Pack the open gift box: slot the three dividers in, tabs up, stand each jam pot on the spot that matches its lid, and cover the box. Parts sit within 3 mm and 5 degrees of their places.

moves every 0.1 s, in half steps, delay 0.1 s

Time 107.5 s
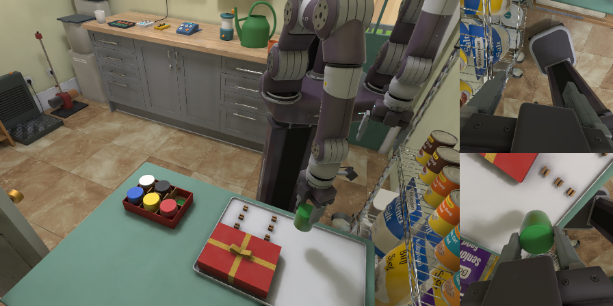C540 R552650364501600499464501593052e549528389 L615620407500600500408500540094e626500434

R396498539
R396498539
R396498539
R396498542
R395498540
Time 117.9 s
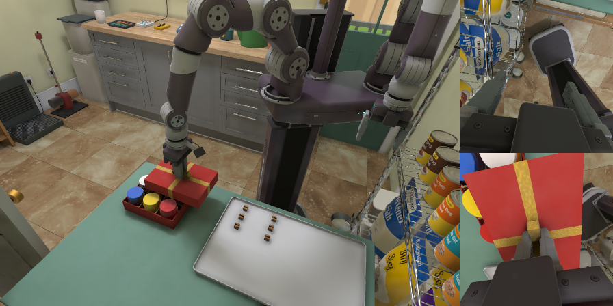C540 R462657404500600500541500591016e488536417 L615620407500600500408500540094e626500434

R489496496
R474498489500500503500
R459498483498500504500
R449498479498498507500
R445496477498498507500
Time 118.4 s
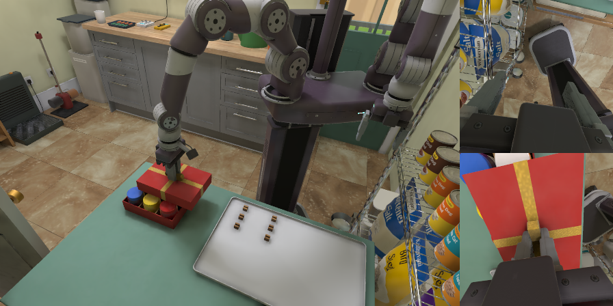C540 R453657401498600499541502591016e485539416 L615620407500600500408500540094e626500434

R445496477
R457500483498500504500
R471506489
R486516495498498504500
R497524500
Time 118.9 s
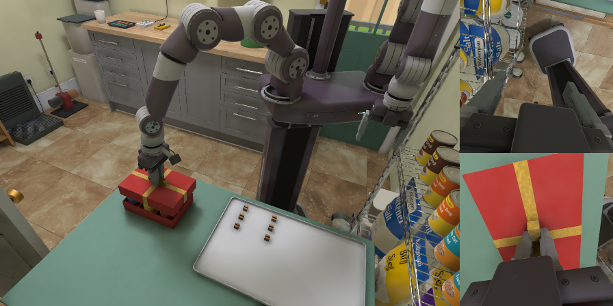C540 R443659396495600498540504592016e482544414 L615620407500600500408500540094e626500434

R503526500
R503522500
R497512500
R490504497500500500500
R493504498503500498500
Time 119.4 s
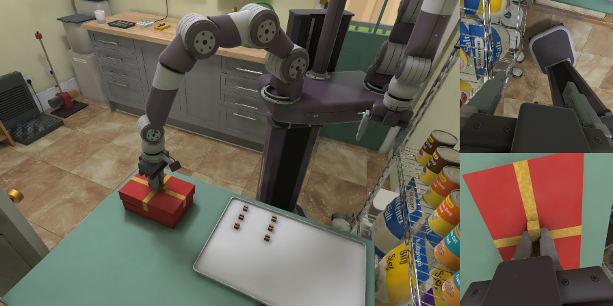C540 R442665396495600498540504592016e480549414 L615620407500600500408500540094e626500434

R497508500505500494500
R500512500505502494500
R500512500
R501510502502500499500
R502506503
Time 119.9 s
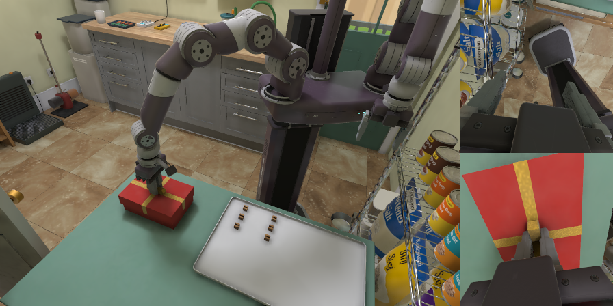C540 R441668395499600501540499592016e478554412 L615620407500600500408500540094e626500434

hold
hold
hold
R501498502500500500500
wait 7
R501498502500500500520
hold
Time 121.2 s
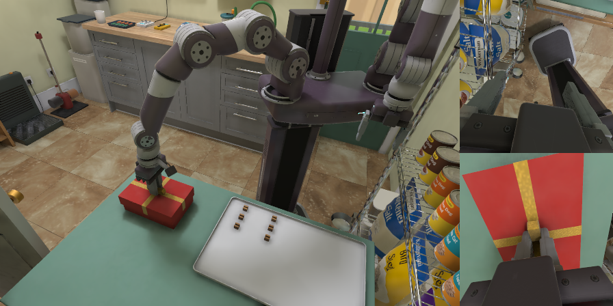C540 R441668396499600500540500592018e478554413 L615620407500600500408500540094e626500434

hold
hold
R503494500
R503484500
R504468502
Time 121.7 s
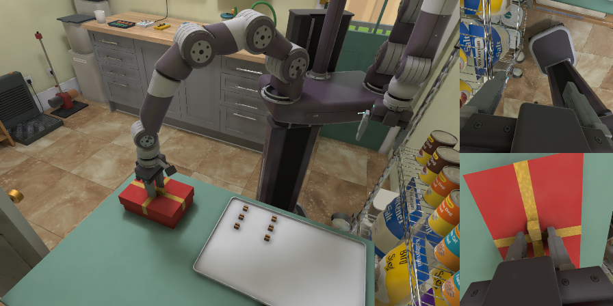C540 R441667396499600500540500592036e479553413 L615620407500600500408500540094e626500434

R504448502
R505432504502500499500
R517420509
R531420514
R539432518500500500500
